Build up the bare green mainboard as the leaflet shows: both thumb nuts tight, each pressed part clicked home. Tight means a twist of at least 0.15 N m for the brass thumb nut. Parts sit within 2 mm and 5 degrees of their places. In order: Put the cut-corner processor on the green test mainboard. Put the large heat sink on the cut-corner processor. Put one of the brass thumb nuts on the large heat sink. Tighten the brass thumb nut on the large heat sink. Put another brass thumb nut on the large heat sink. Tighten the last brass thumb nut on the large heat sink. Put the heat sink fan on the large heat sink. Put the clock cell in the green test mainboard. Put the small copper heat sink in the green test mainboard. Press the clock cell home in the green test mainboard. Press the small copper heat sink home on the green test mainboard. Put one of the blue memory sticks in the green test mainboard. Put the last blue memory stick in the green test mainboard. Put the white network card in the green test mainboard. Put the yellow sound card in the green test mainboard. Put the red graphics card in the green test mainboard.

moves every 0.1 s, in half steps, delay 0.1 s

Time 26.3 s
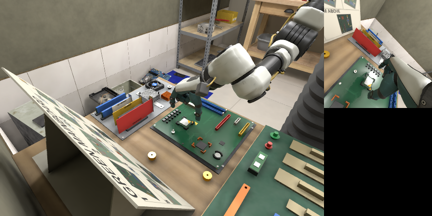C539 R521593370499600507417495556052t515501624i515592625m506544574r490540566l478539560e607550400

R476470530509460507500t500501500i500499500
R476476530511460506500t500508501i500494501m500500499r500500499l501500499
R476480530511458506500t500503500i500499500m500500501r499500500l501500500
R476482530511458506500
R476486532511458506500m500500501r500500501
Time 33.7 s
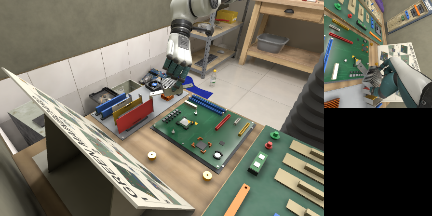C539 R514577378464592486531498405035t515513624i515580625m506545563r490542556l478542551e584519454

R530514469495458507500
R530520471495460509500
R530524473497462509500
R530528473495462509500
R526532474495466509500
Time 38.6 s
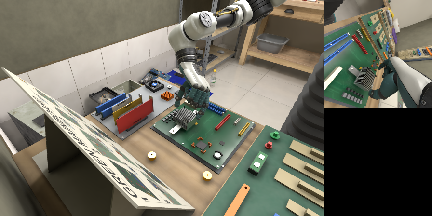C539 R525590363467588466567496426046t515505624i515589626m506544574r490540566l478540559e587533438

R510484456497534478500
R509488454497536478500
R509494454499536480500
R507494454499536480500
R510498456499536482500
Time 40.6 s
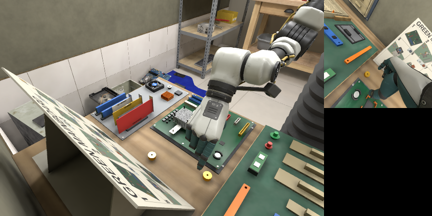C539 R532596322497600497445496417046t515505624i515589626m506544574r490540566l479539560e608549395

R506516473505526495500
R507518477505522495500
R504516483504514497500
R504514489502510498500
R505508495
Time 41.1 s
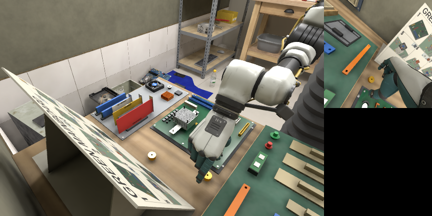C539 R533600318500600500433500425046t515505624i515589626m506544574r490540566l479539560e610548387

hold
hold
hold
R502500500t500506500i500495500
R502504500t500512500i500489500
R502508500i500489500
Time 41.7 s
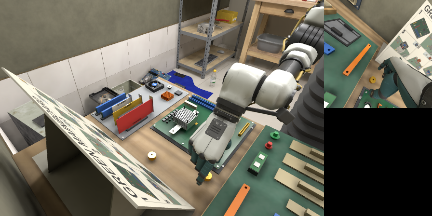C539 R533601318500600500433500426039t515510624i515584626m506544574r490540566l479539560e610548386

R502508500t500511500i500489500
R502506498502498502500t500508500i500495500
R502506498t500501500i500494500
R502506498t500502500
R502506500
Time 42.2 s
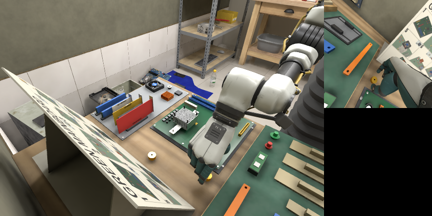C539 R533604317500600501434501425023t515520624i515572626m506544574r490540566l479539560e610547385

R502504500t500509498i501491498m500500499r500500499l500500499
R502506500t500502499i500496499m500500501r499500500l500500499
R502508502t500501500i500501500l500500501
R502506502m500500501r500500501l500500501
R502504502t500499501
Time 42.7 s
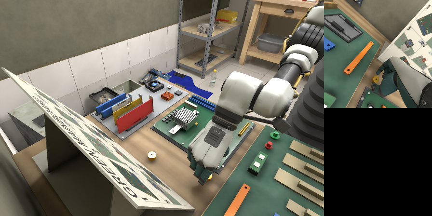C539 R533606317500600501434501425019t515523624i515571625m506543575r490540566l479539560e610547385

R502504500
R502502500
hold
hold
R505498503t500506500i500496500
R507498505
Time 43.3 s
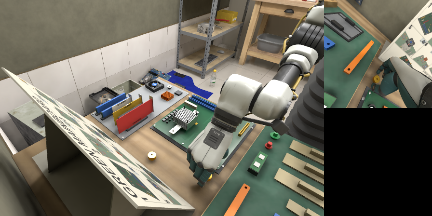C539 R533607317500600501434500425016t515526624i515570625m506543575r490540566l479539560e610547385

Ri500495500
Rt500505500i500495500
Rt500504500i500495500
Rt500504500i500494500
Rt500505500i500494500
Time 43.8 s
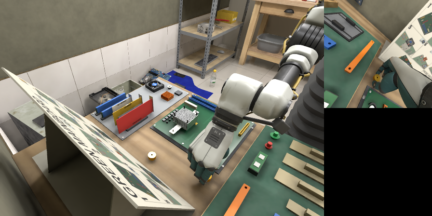C539 R533607318499600501434500425009t515531625i515566626m506543575r490540566l479539560e610547385

Rt500503499i500495499
Rt501510497i502490497m500500497r500500498l500500498
R502490502t502516494i503484494r500500497l501500497
R503474504500498500500t502517494i503483494m500500497
R501454510500490500500t502518494i503482494m500500497r500500497l501501497
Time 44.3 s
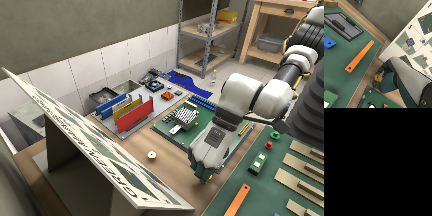C539 R533606318500600501434500425006t515532624i516563625m506544572r490540564l479539557e610547386

R502442524500478500500i502483494m500500497r500500497
R501444536500468500500m500500497l500500498
R500454542500464500500m500500497r500500497l500500498
R500468540500464500500
R501478536500468500500m500500497r500500497l500501498
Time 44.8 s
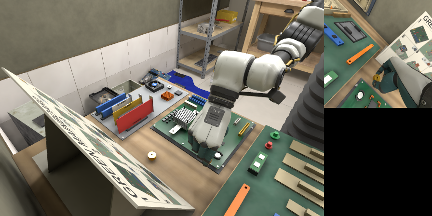C539 R533595326499600501453500412006t515532624i515563625m507544567r491540560l479540554e606549396

R502490528500474498500
R501500522500480498500m500500497r500501498l500501498
R500504514500488500500
R501502508500494500500
R503498504m500501498r499501499l500501499
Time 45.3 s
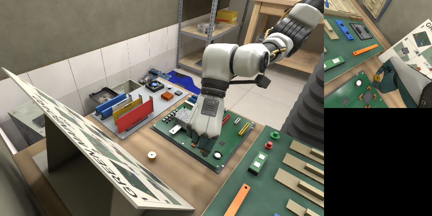C539 R533596330499600501467500406006t515532624i515563625m507544564r491541557l479541552e603548401

hold
hold
Rr500501499 B500498502
B498491509
B496482518
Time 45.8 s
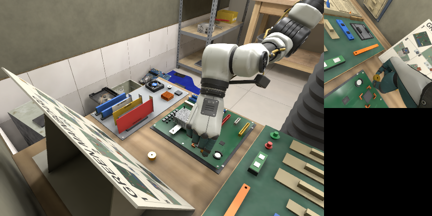C539 R533595330499600501468501405007t515532624i515563625m507545562r490542556l478542551e601548402

B495472527
B494465534
B493459540
B493457543
B493456543
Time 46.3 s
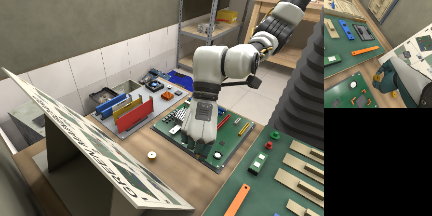C539 R527596325500600500481500402007t515532624i515563625m507545562r490542556l478542551e588548405

B494459541
B494463537
B495470530
B496478521
B498488512
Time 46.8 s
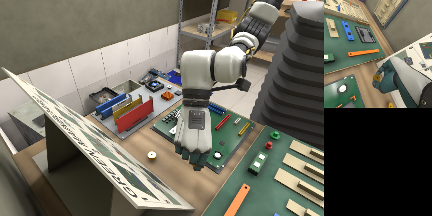C539 R524596320500600500492500400007t515532624i515563625m507545562r490542556l478542551e575548406

hold
hold
hold
hold
hold
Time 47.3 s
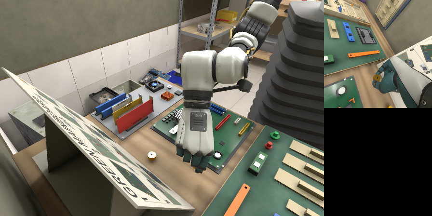C539 R525595319499600501492501400007t515532624i515563625m507545562r490542556l478542551e574548406

hold
hold
hold
hold
hold
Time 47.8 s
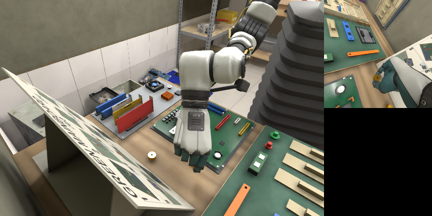C539 R524596319499600501492500400007t515532624i515563625m507545562r490542556l478542551e574548406

hold
R501490506500494500500
R498482514500488500500
R493480523500480500500
R493482531500472500500
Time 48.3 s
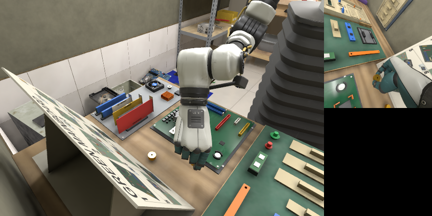C539 R523593322499600501501501400007t515532624i515563625m507545562r490542556l478542551e571547408

R490486540500464500500
R488488544500460500500
R487492546500460500500
R488494544500460500500
R488494544500458500500
